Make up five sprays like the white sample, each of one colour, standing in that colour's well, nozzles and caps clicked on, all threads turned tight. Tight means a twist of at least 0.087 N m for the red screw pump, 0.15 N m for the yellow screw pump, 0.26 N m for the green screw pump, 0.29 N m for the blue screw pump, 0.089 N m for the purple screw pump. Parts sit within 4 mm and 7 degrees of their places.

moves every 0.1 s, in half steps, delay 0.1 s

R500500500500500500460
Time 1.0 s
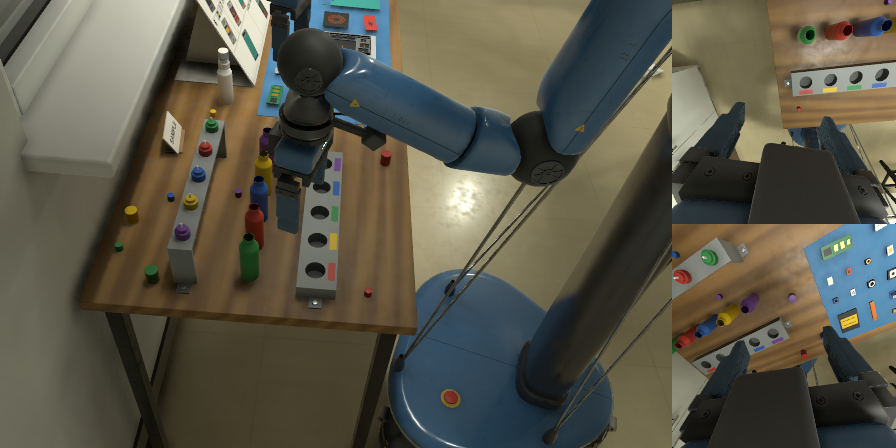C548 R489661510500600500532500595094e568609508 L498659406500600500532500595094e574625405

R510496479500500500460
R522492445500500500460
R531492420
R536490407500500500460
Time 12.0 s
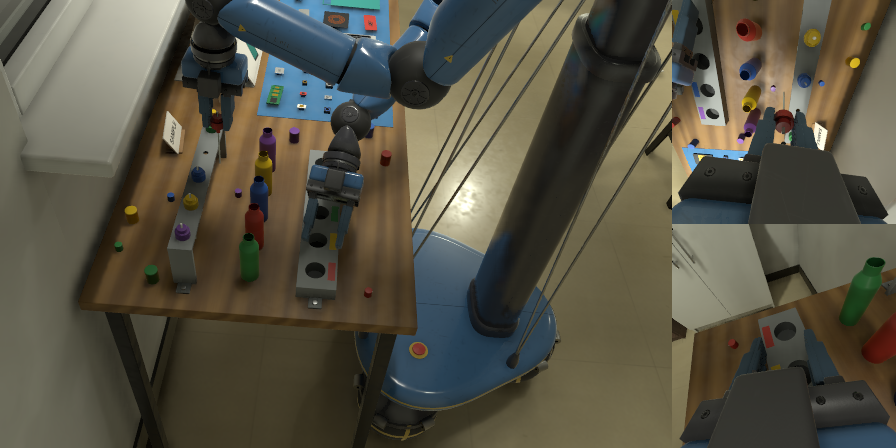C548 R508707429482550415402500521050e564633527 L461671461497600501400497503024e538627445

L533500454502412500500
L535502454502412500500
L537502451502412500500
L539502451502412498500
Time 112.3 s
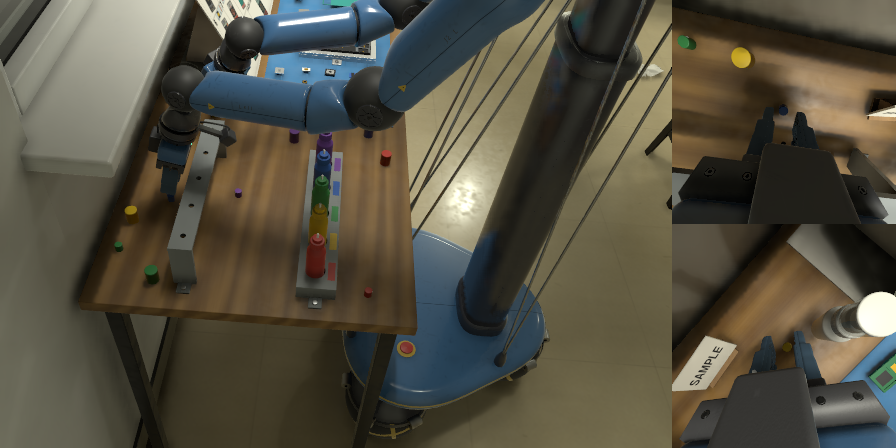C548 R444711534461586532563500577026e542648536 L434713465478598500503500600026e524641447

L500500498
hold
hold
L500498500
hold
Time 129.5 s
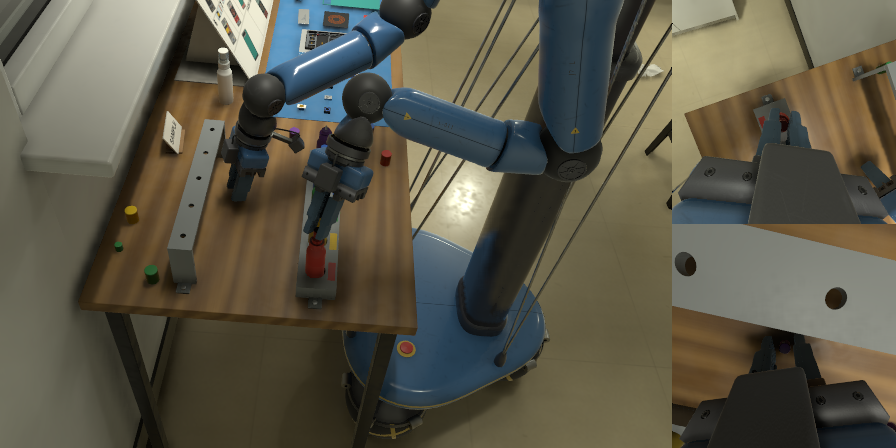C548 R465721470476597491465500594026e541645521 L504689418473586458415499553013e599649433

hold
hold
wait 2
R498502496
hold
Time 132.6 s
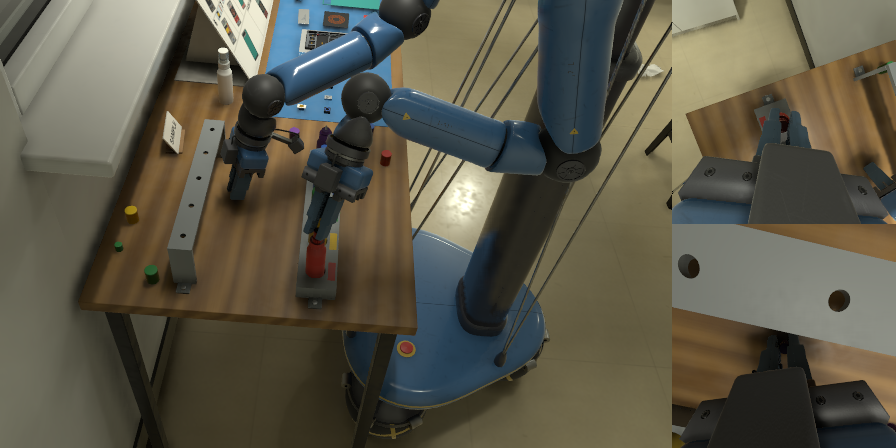C548 R465721470476597491465500594013e541645521 L504689418473587458415500553013e598649433

hold
R506476503 L500502500500500500513
R517450508500498500500 L500504500
R541436519500494500500 L500504502
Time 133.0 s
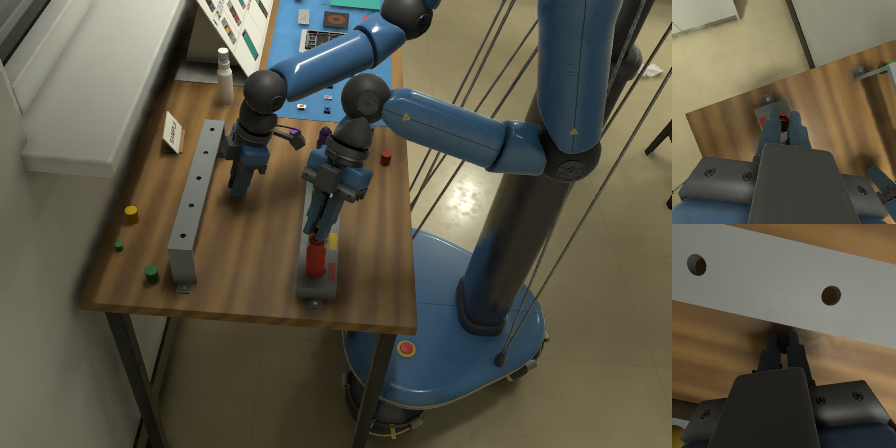C548 R466717470476597491465500593013e542646522 L504689418473587458415500553013e599649433

R562432529500494500500 L500498502500502500500
R574432534500494500500 L498478502504518498500
R579434535500494500500 L491462505507538495500
R581436537500494500500 L475472509509558491500
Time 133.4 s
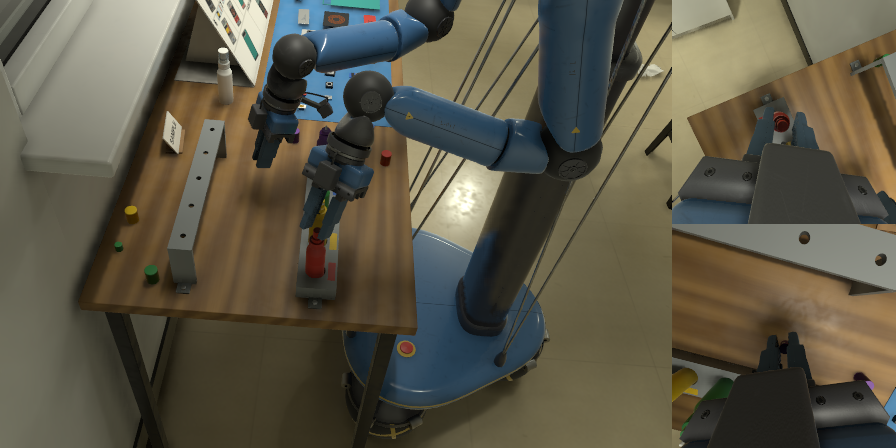C548 R479702477476596489460500592013e555651531 L504686418471588462421500561026e599649434

R581436537500492500500 L461492513513576486500
R581438537502492498500 L447506514512584484500
R579444537502494498500 L438510517510586483500
R568454532500494498500 L429512516506588479500
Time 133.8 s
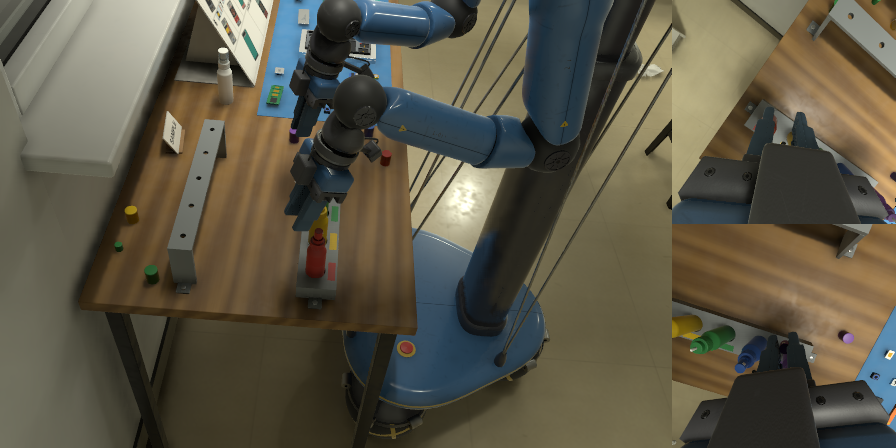C548 R495690484476596488456500590013e568654541 L496685421466593485459499591026e593651440

R555466526 L427514515504586479500
R532482514 L427512515499584478500
L427510513495584476500
L429506510489586477500
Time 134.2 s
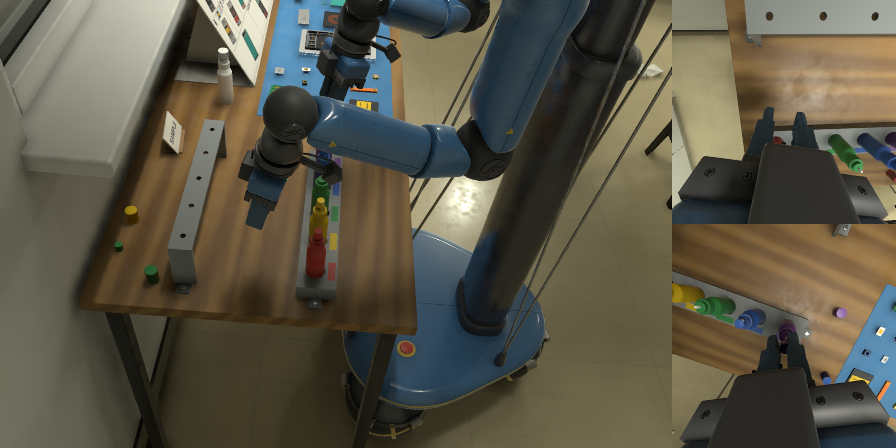C548 R507682489477596487454500589013e576654547 L478688425482598508531498595026e567654436

L428504506484584480500
R502500500 L430502504478584486500
L432502504475584491500
L432504504473582497500
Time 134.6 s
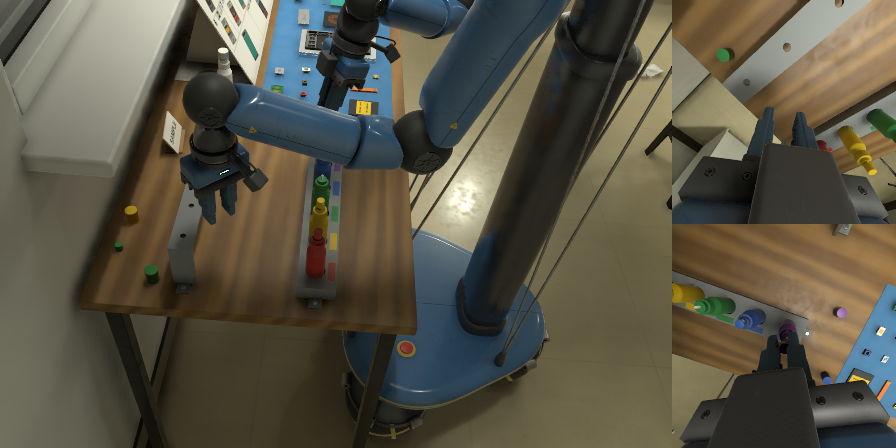C548 R507682489477597488454500589013e576654547 L462689426499600500582501557026e542650434

L430506504472582503500
L430512504473584509500
L430518504475584513500
L430526506478584515500
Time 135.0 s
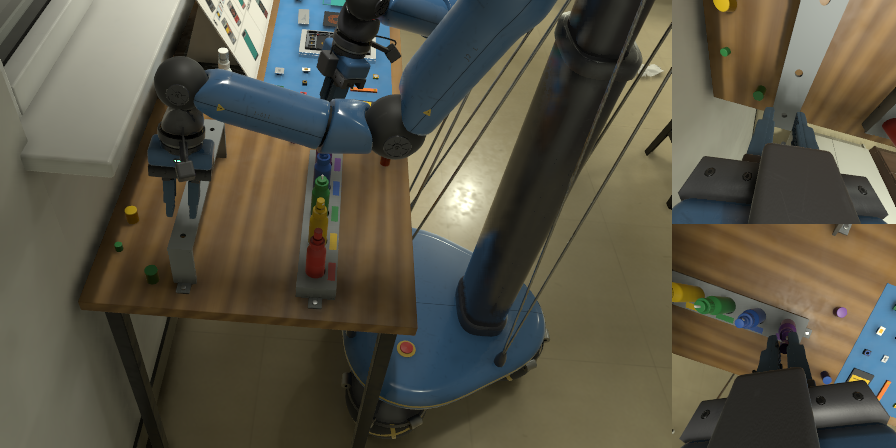C548 R507682489477597487454500589013e576654547 L447691428491598482600509496026e532646437

L432530508480584516500
L435538510482586518500
L437546511482584516500
L437552511478584515500
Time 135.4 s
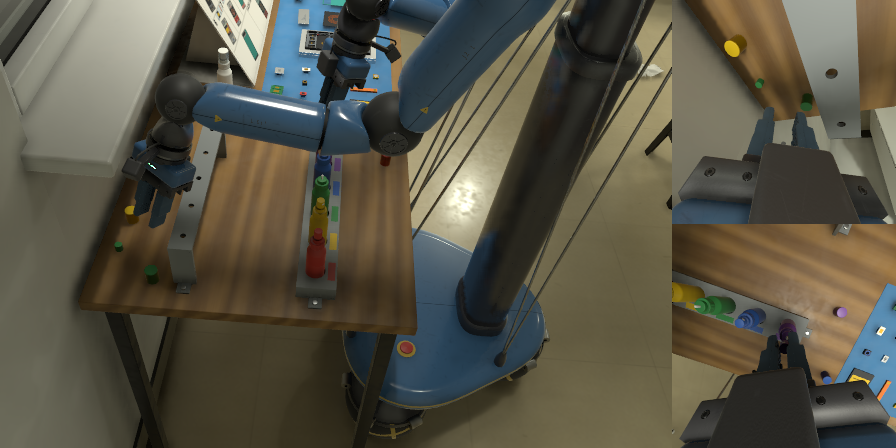C548 R507682489477597487454500589013e576654547 L432699430468593481575513435026e531645438

L439556511475580513500
L451552510479566509500
L464540506483548506500
L482520502490524503500
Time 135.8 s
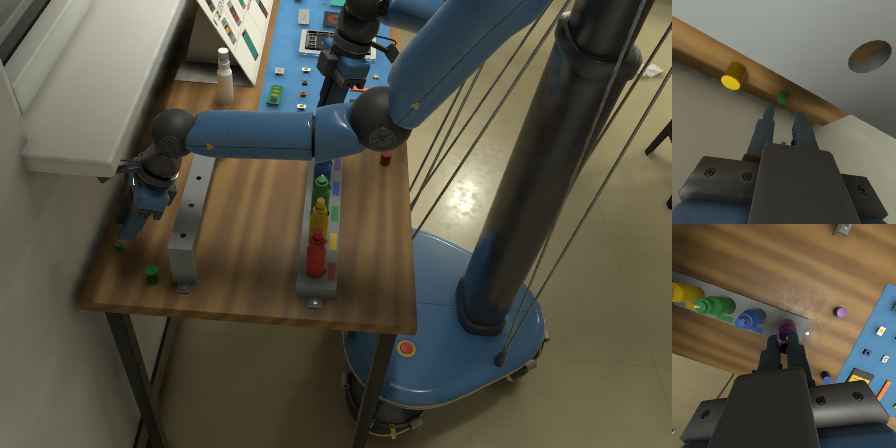C548 R507682489477597487454500589013e576654547 L420711432453588488529503404026e526643438

L496506500496506502500
hold
hold
hold
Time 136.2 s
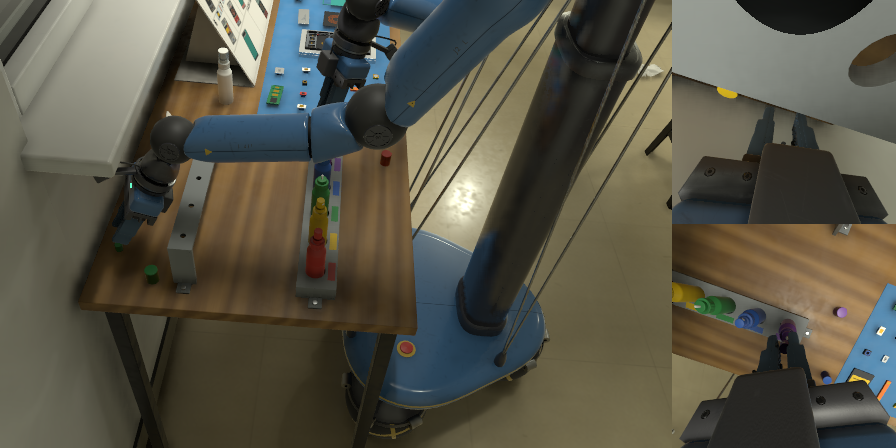C548 R507682489477597487454500589013e576654547 L418712432451586488523500403026e524642438

hold
R498514502502498500500 L492516497
R496528502 L485532494
R498528502 L481534494
R500522500 L483528496500502500500
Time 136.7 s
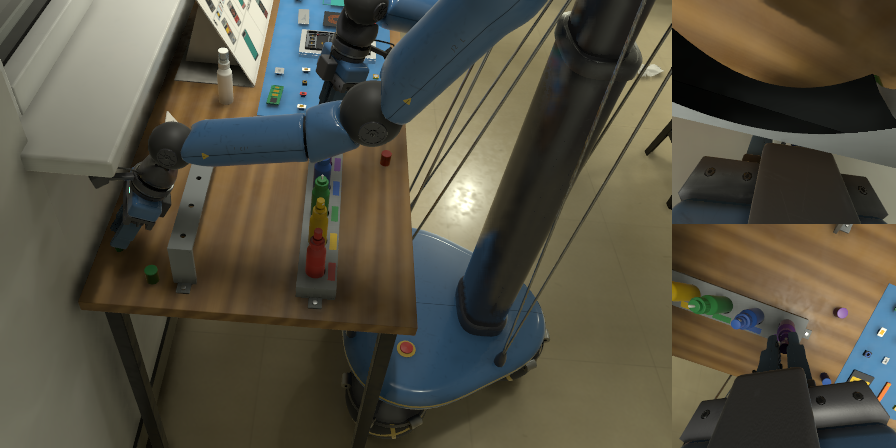C548 R507685490477597488453500588013e576654548 L417715432451586488523500403026e521640437

R500520500 L490516497
R500520500
R500522502
R500524502
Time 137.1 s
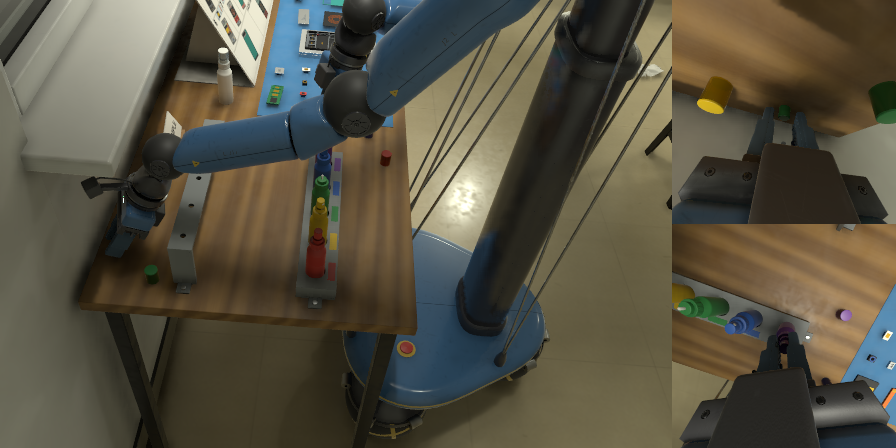C548 R506689489477597488453500588013e577653548 L414720431451587489522500403026e516637437

R500518500
hold
hold
hold
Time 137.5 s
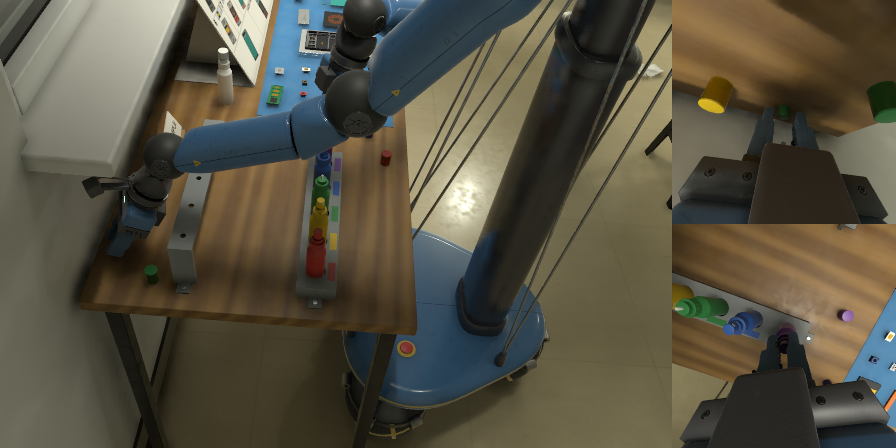C548 R506690489476596488453500588013e577653549 L415720431451586489522500403026e516637437

L500500500500500500474
hold
hold
hold
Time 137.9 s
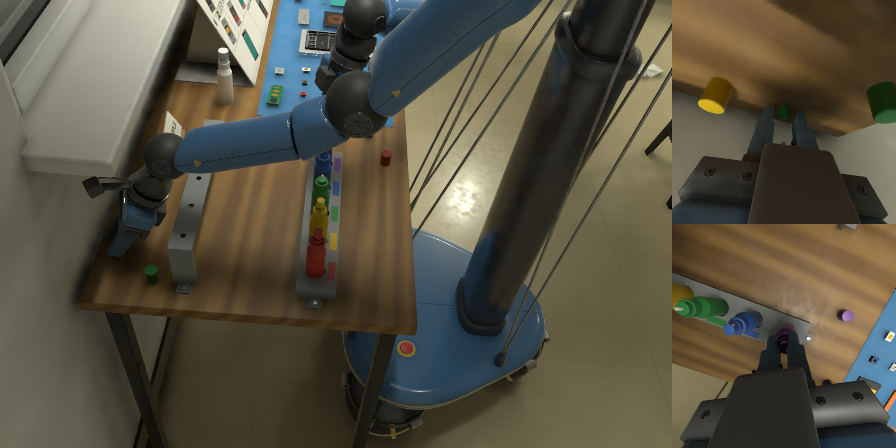C548 R506690489476596488453500588013e577653549 L415720431451586489522500403022e516637437

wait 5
R500512502
R500506502
R500500502
R500494502
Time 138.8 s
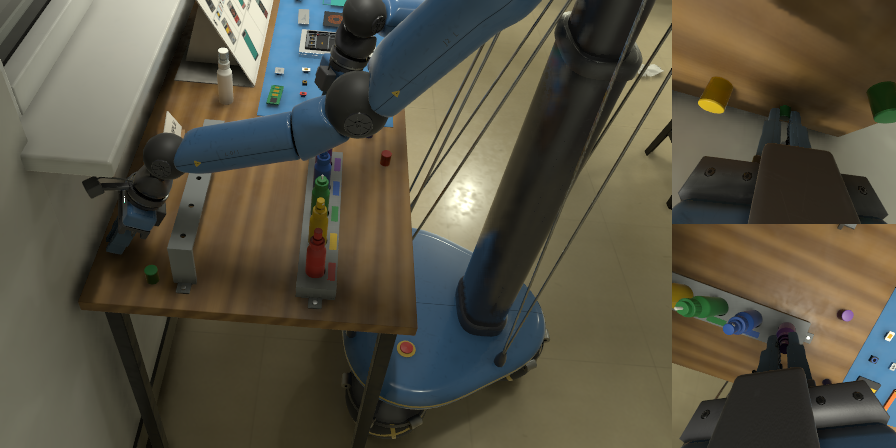C548 R506690489477597488453500588013e577654549 L415720431451586489522500403013e516637437

hold
R500496500
hold
hold
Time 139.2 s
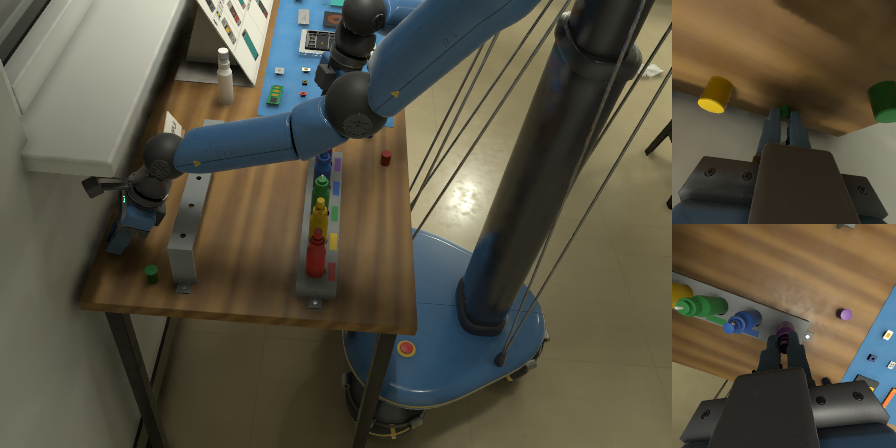C548 R507690490477597488453500588013e577654548 L414720431451586489522500403013e517637437

R500502500500500500521 L515474504502496502500
R500504500 L533448510504494504500
R502504500 L550434516507494505500
R504500500 L561428521509492507500
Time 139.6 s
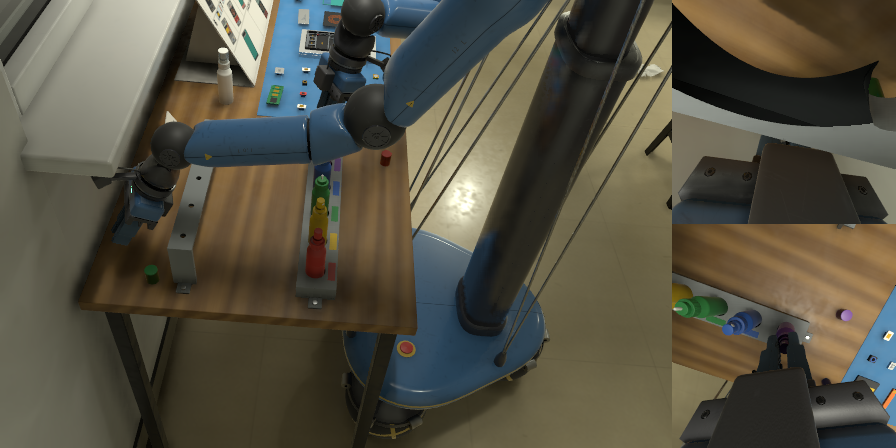C548 R506690490477597488453500588013e577654548 L419713433450586489525503403013e524642437

R502482502 L567432522509492507500
R498462504 L567442522507492505500
R488464516498500502500 L563454521506492503500
R477480531496502502500 L561462519504494504500
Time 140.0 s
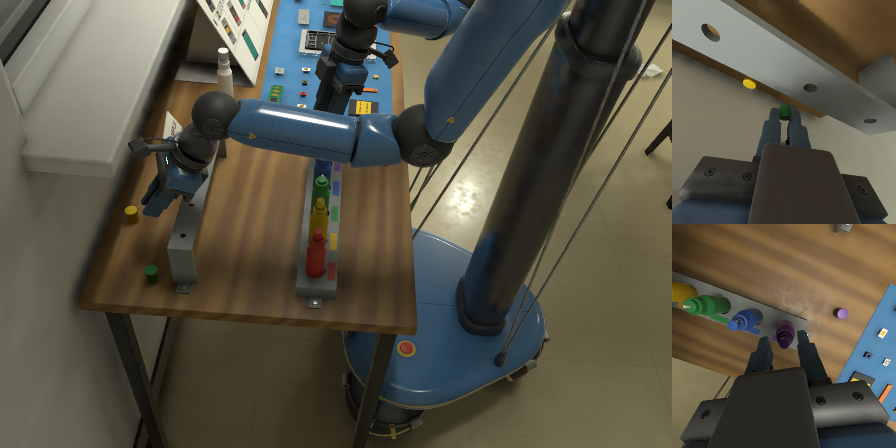C548 R506685490477596488453500588034e577654548 L434698437446584491531509405013e543650438

R469506548496502502500 L565466521502494502500
R463528559496500504500 L573468524502494500500
R465548558499500506500 L581470525500494498500
R468566554499500506500 L592474526498494498500
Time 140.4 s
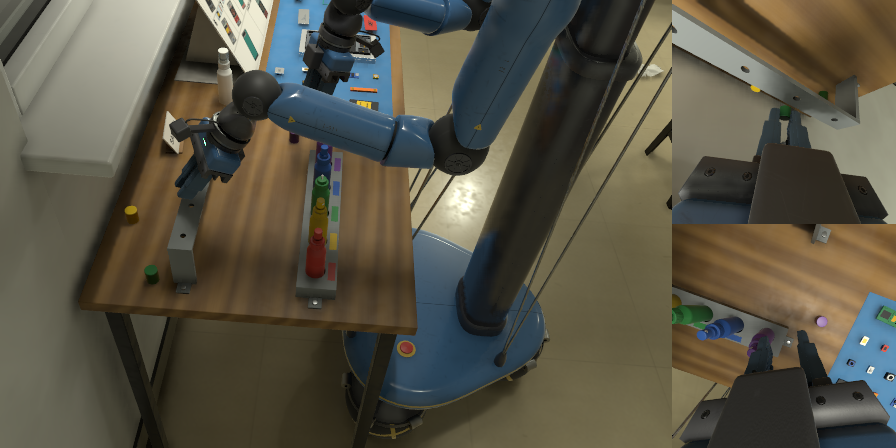C548 R499688501475596485453501588034e580653549 L449691442446584490535512407013e558653438

R469574548499500506500 L598480527496494496500
R471576546501500506500 L598484527495494495500
R476566539500500504500 L598486525495494495500
R481552530498500504500 L600486525495494495500
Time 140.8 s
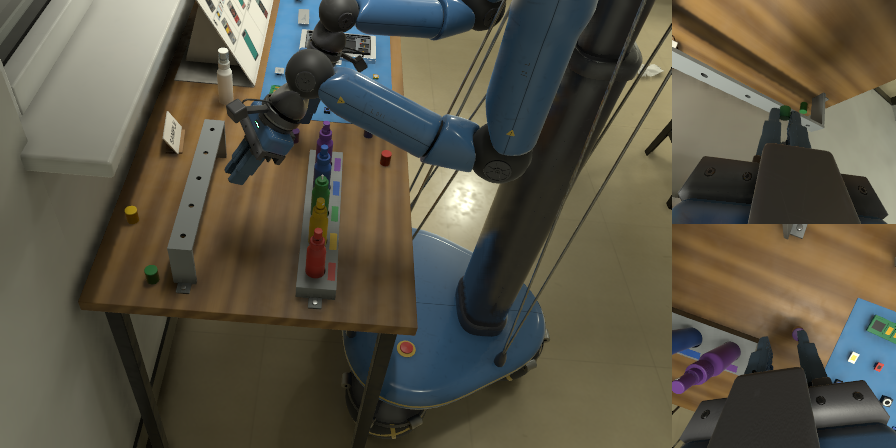C548 R493704512471595484453500588034e584653549 L470686447449584485539508408013e574654435

R488530518 L600488527497494494500
R497510506 L600488529497494494500
L600488527495494495500
R500500500 L598488525497494494500
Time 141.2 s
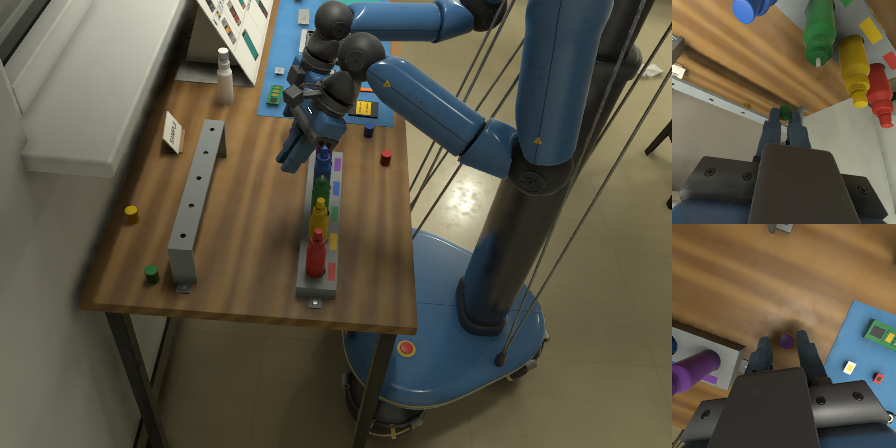C548 R491709515470594483453500588034e585653548 L490684452452586481543504410013e587651427

L583490523498494496500
L565492519498494496500
L538496512
hold
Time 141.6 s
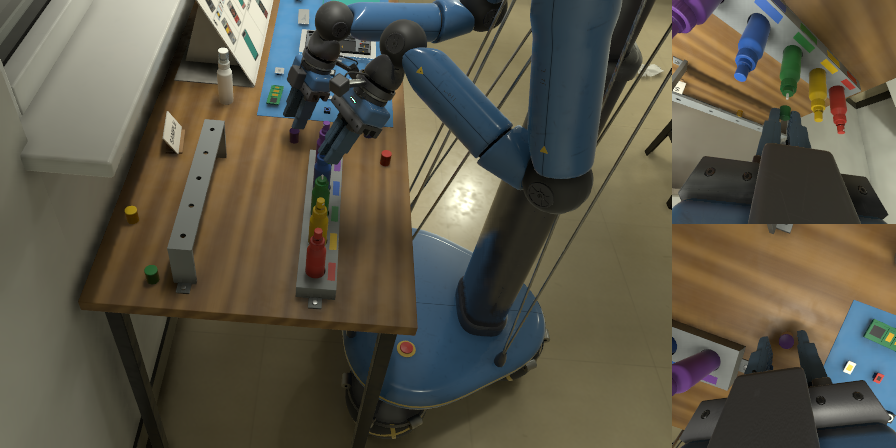C548 R491709515470594484453500588034e585653548 L508681456455586477547501412013e590649416

hold
L500500500
hold
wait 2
R500522500 L483516490
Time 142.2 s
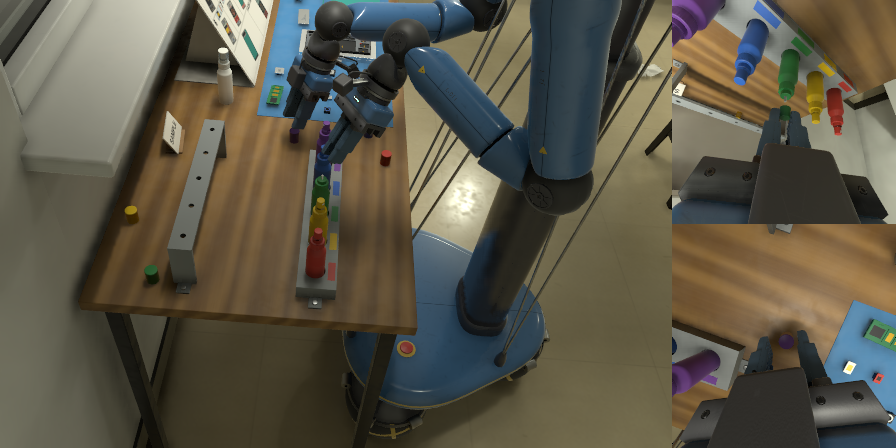C548 R491709515470594484453500588034e585653548 L510681457456586476547500412012e590648415

R498542500 L465530480
R498546502 L474528485
R500538502 L491520495500502500500
R500522500 L500518500
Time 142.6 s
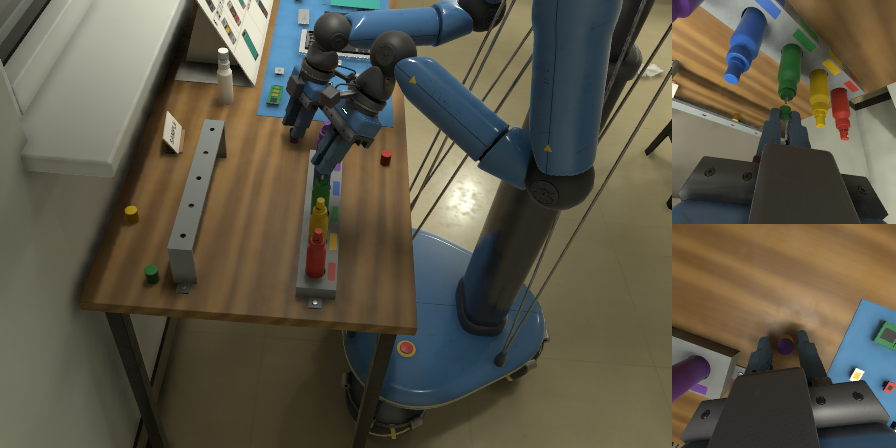C548 R490717515470594484453500588034e584653548 L505686454456587476547500412012e592649418

L502520500
R502500500 L500522500
L500524498
L498518496
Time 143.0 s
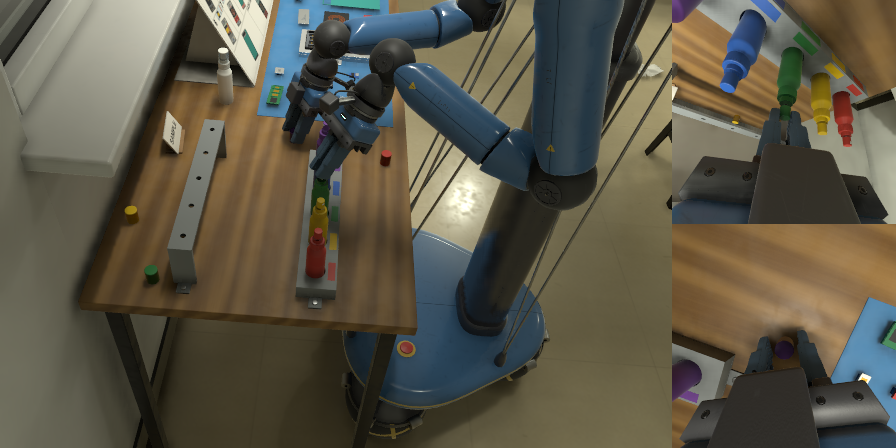C548 R491719515470594484453500588034e584653548 L505689454455586477547501412012e592648418

hold
hold
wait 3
R496500498
hold
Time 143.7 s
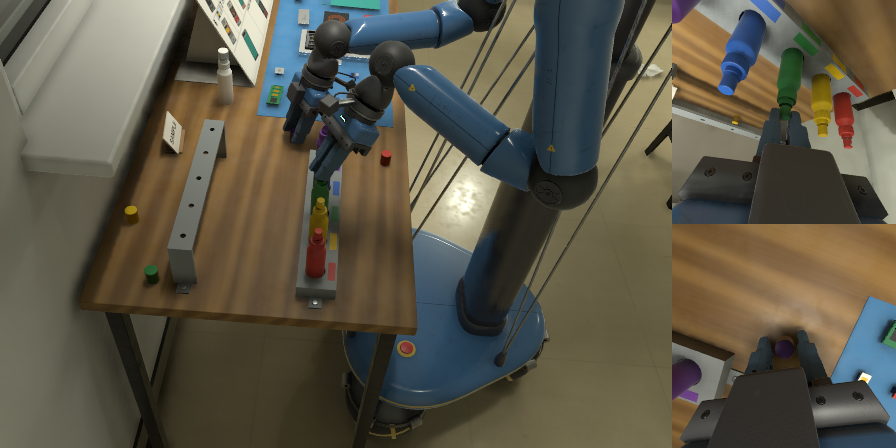C548 R491719515470594484453500588034e584653548 L505689454455586477547501412012e592649418

hold
hold
R498498500500500500466
hold
hold
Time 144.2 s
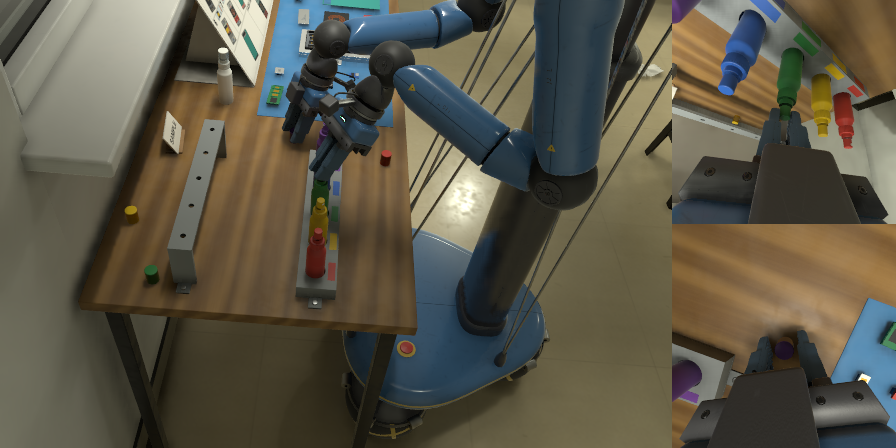C548 R490719515470594484453500588034e584653548 L505689454455586477547501412012e592649418

hold
hold
hold
hold
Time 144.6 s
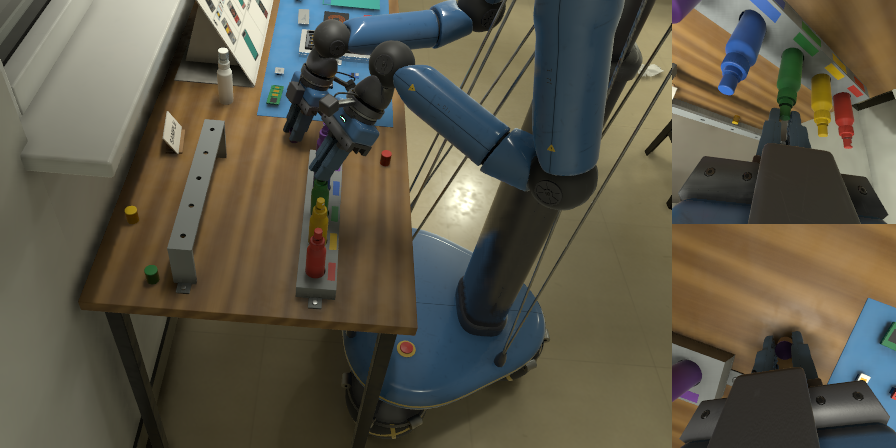C548 R490719515470594484453500588022e584653548 L505689454455586477547501412012e592649418

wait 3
L502512498
L502508498
L502502500
L502496500
L500494500
L500494500
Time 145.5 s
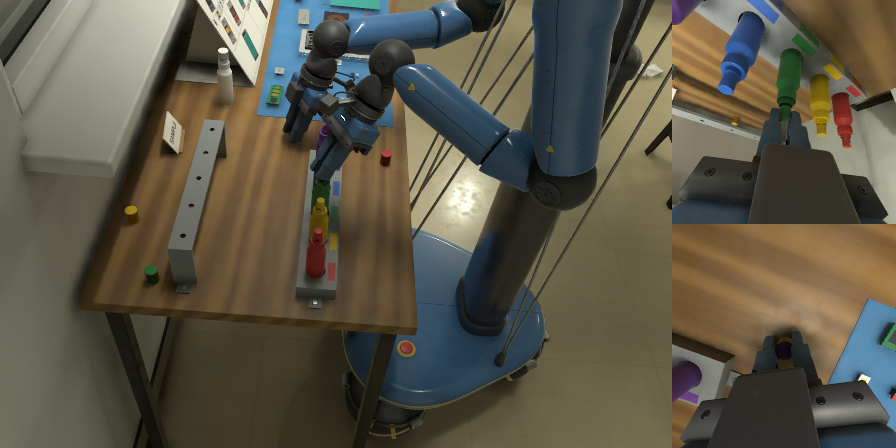C548 R490719515470594484453500588022e584653548 L505689454456587477547500412012e592649417

hold
hold
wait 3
R502502500
hold
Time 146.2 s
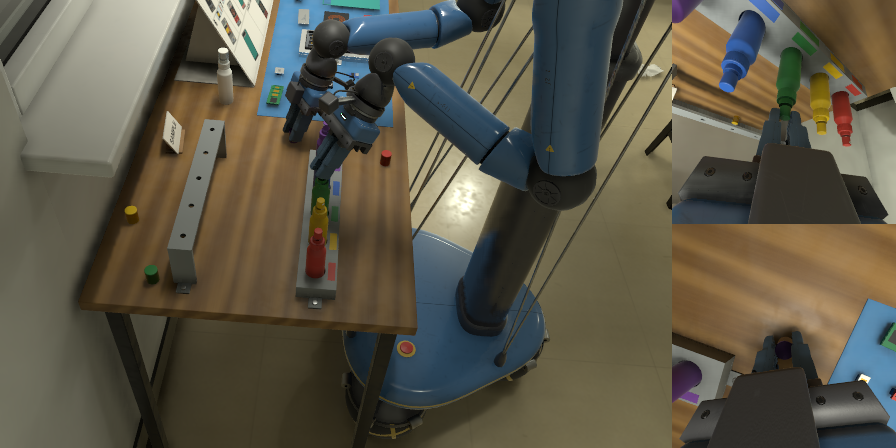C548 R490719515470594484453500588022e584653548 L505688454456587477547500412012e592649418

hold
R505468495502500500500 L500504500500500500522
R511432489 L500506500
R517414472
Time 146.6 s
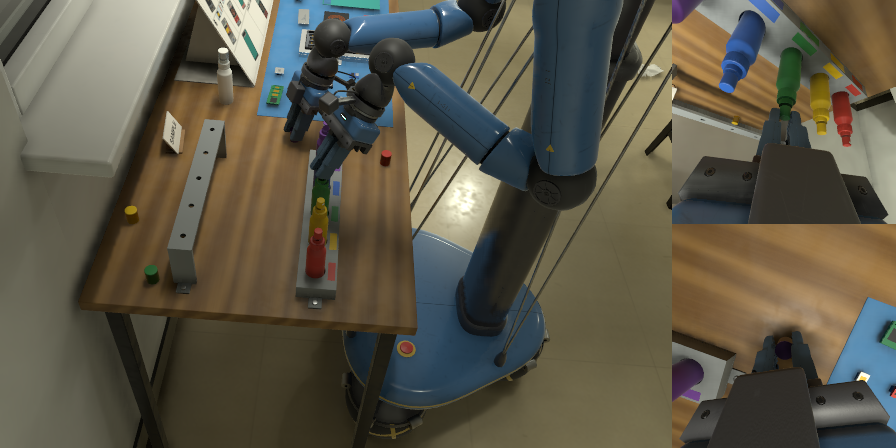C548 R491717515470594484453500588022e585653548 L505689454456587477547500412012e592649418

R525410457 L500498500500498500500
R532410450 L498480498505486495500
R534412446500500500500 L491464493511470493500
R537418441 L470478483517448490500
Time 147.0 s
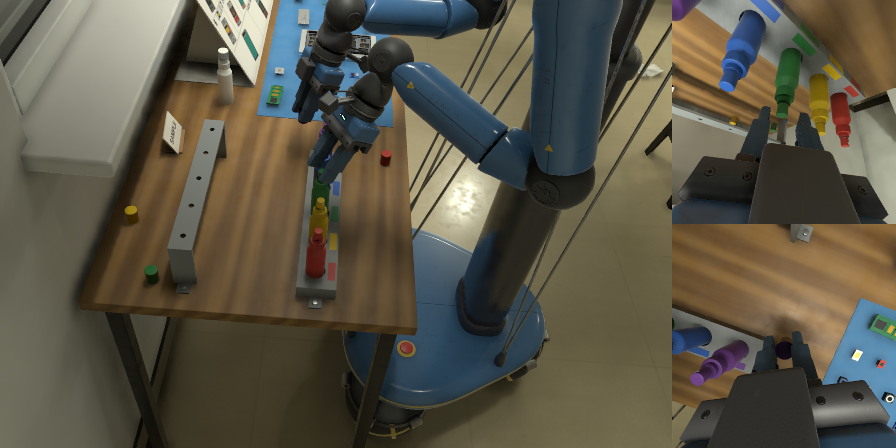C548 R495699508469594485453499588022e585653551 L505688454457587476548500413034e591649419

R539426437 L449502474523430487500
R537444437 L430514466525426487500
R532462446 L419520461525430489500
R518480468498500498500 L415520462523432491500
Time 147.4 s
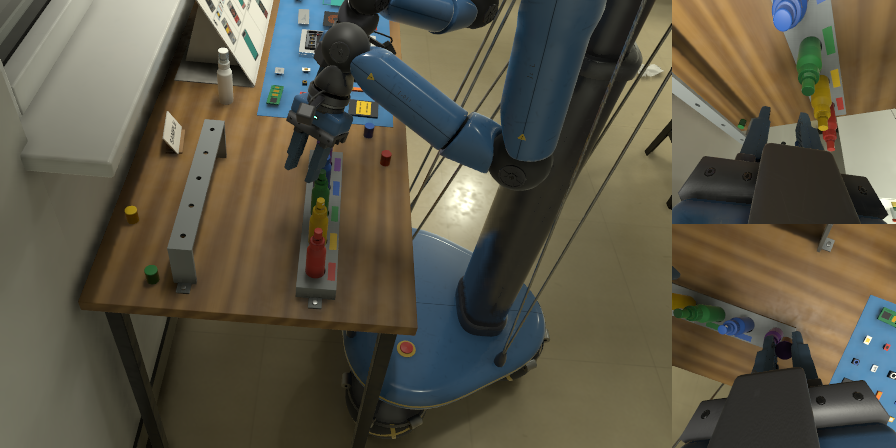C548 R504681494469594485453498588022e580653551 L494686449478594476585506447034e578653433

L415514464521434491500
L413508466523434491500
R500500500 L411504466525432493500
L410502468528430497500
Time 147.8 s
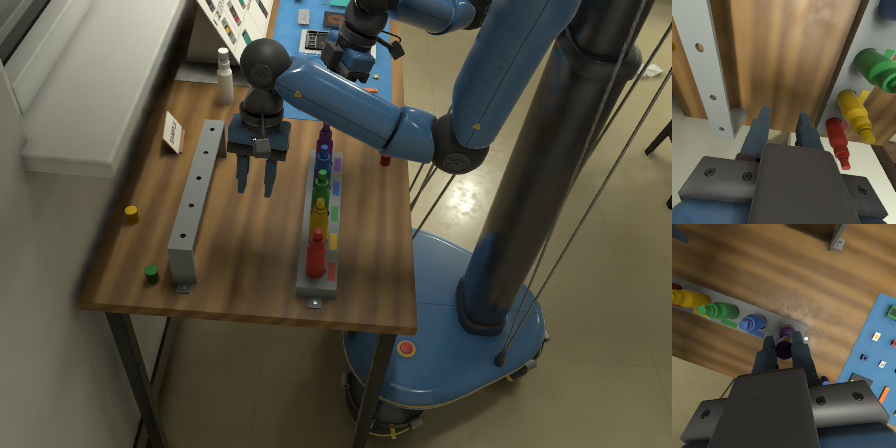C548 R506679489469594484453500588022e578653550 L475690441495599487600504497034e554653439

L408500468530428501500
L407504464529426507500
L407508462528424513500
L411520460522424520500
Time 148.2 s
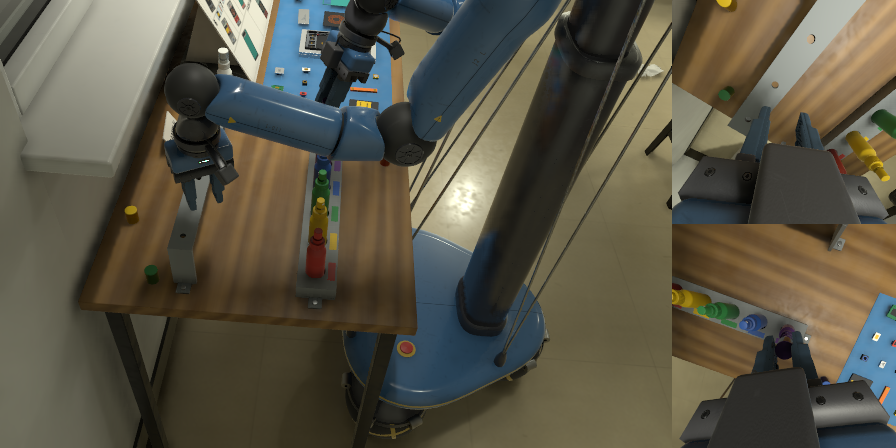C548 R506679489469594484453500588022e578653550 L457690435499600505590498545034e534647434

L419534457517426522500
L431548460509432521500
L443560460502438516500
L455574463499442510500
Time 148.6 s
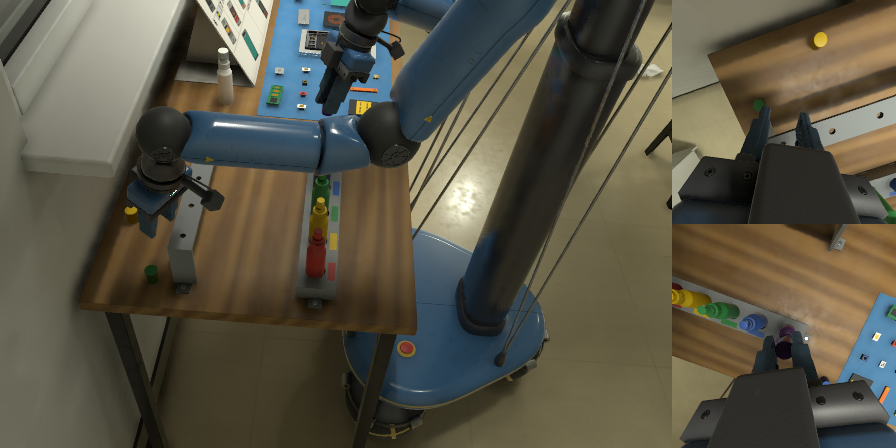C548 R506679489469594484453500588022e578653550 L437698424478596514546497589034e528644430

L468584467497448506500
L481574476496462502500
L490554487498474498500
L495528495498486498500
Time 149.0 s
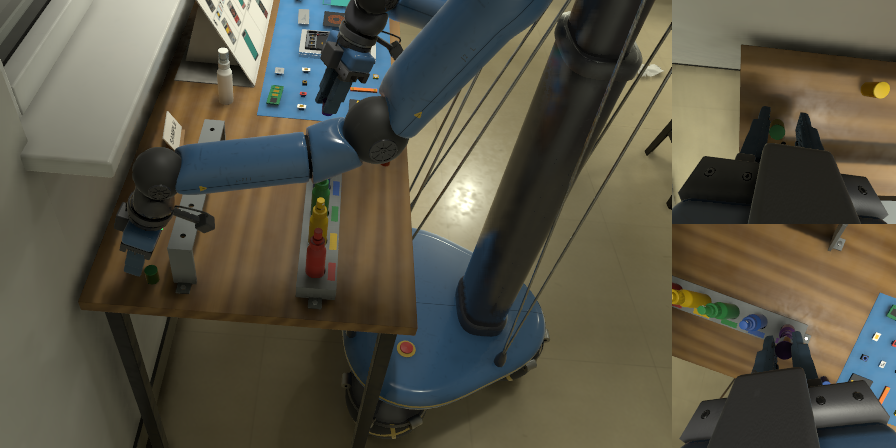C548 R506679489469594484453500588022e578653550 L429714417471595504509499600034e523641429

hold
L502500502
hold
hold
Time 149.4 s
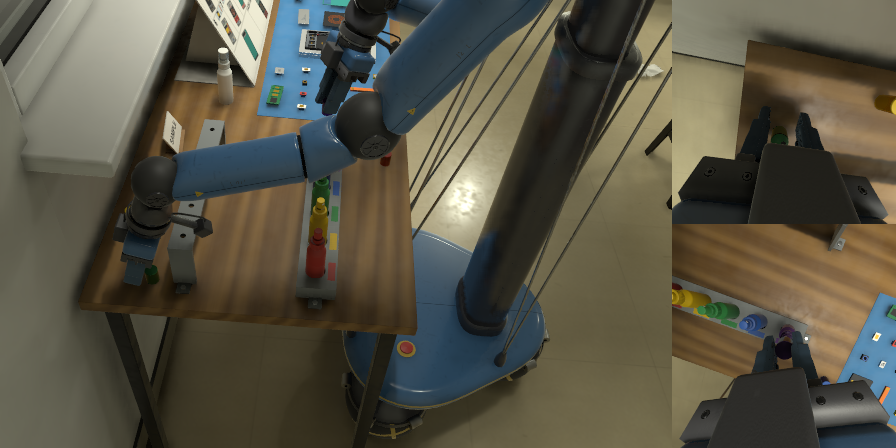C548 R506679489469594484453500588022e578653550 L428718416471596501503500600034e521640429

hold
R500516500 L508504501499500492500
R500530502 L518508500500500486500
R500528502 L518508500500502484500
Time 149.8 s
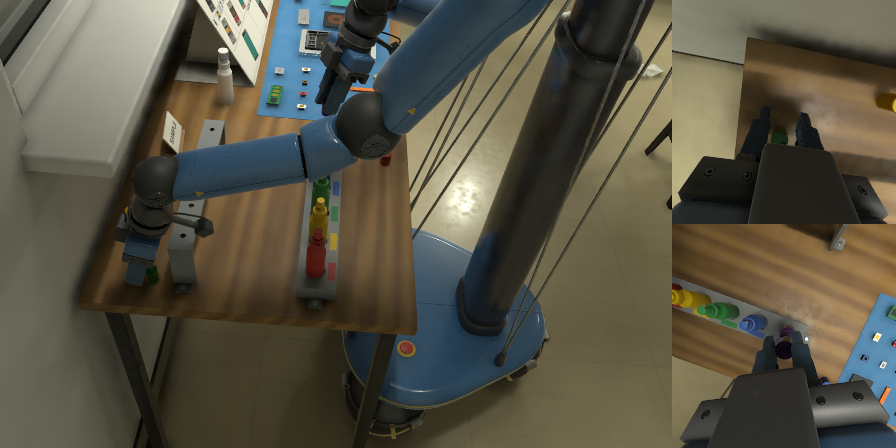C548 R506680489469594484453500588022e579653550 L429719417474596501503500600034e520639429

R500522500 L516506498498502486500
R500534500 L508502499499500492500
R502548500
R500538500
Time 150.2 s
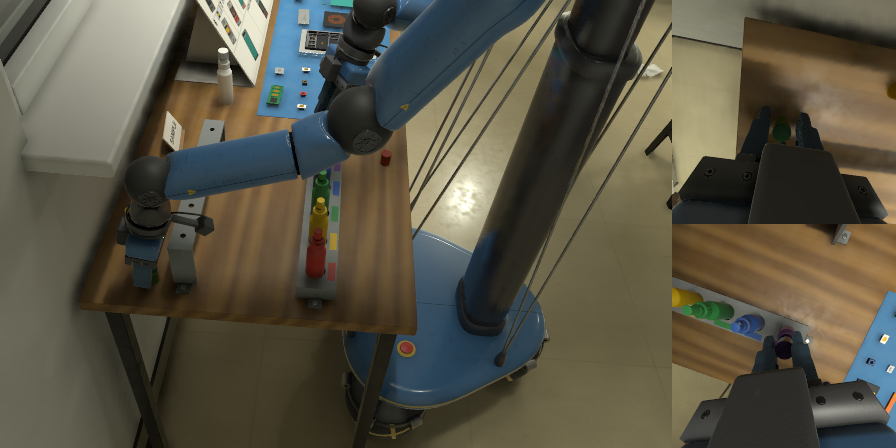C548 R506687490469594484453500588022e580653552 L432720416483598501504500600034e517637428

R500520500
R500514500
hold
hold
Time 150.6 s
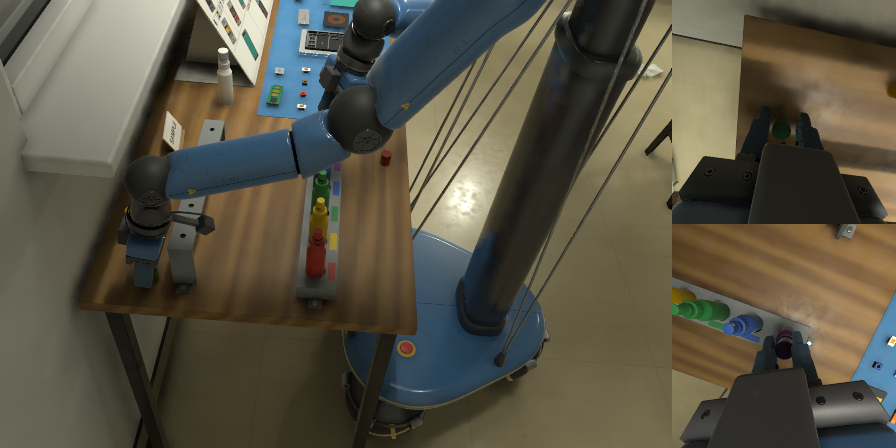C548 R506691489469594484453500588022e581653552 L432720416483598501504500600034e517637428

hold
R498514502500498498500
hold
L498502500
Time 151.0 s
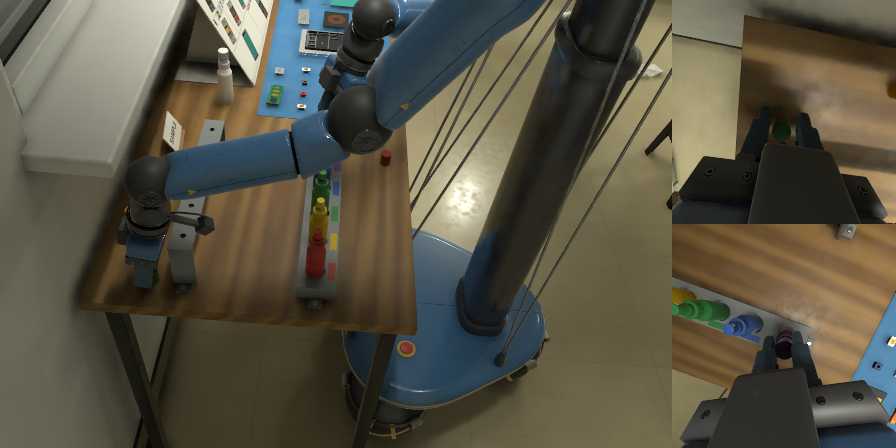C548 R506691489469594484453500588022e581653552 L432720416483598501504500600034e517637428

hold
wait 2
L498500500500500500465
hold
hold
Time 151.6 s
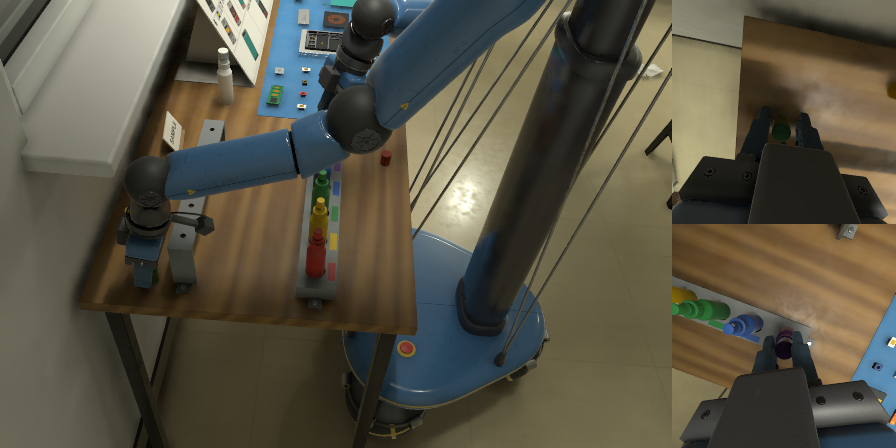C548 R506691489469594483453500588022e581653552 L432720416483598501504500600034e517637428

hold
hold
hold
hold
